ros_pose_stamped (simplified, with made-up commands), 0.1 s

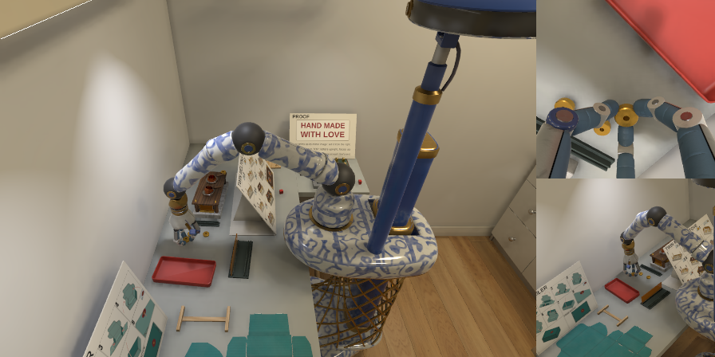R 601 12 52, -1 0 -100, 99 10 -1, 20, tips 0 -17 146, 16 9 146, -16 9 147. Base. Camera 308 827 993, -1 -78 -62, -100 1 1
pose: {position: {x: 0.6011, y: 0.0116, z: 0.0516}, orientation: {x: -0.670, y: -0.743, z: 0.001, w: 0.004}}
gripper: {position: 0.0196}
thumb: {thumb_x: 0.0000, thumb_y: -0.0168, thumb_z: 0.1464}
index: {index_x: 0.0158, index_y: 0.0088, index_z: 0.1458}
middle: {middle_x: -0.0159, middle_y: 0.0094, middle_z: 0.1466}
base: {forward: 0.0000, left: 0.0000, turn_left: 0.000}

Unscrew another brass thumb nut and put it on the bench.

pose: {position: {x: 0.6006, y: 0.0109, z: 0.0277}, orientation: {x: -0.698, y: -0.716, z: 0.000, w: 0.001}}
gripper: {position: 0.0052}
thumb: {thumb_x: 0.0000, thumb_y: -0.0081, thumb_z: 0.1425}
index: {index_x: 0.0070, index_y: 0.0030, index_z: 0.1415}
middle: {middle_x: -0.0056, middle_y: 0.0028, middle_z: 0.1416}
base: {forward: 0.0001, left: 0.0000, turn_left: 0.001}
